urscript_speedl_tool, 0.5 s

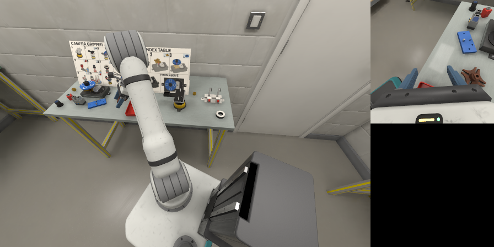R -414 537 589, -60 74 -30, -43 1 90, 76. Base. Head -62 52. Camera 632, 0 79 62, 100 0 0

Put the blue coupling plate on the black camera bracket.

speedl(in_tool([0.000, 0.000, 0.000, 0.00, 0.00, 0.00]), a=5)
rq_move(80)
set_base([0.186, 0.000, 0.000])
set_head([0.00, 0.00])
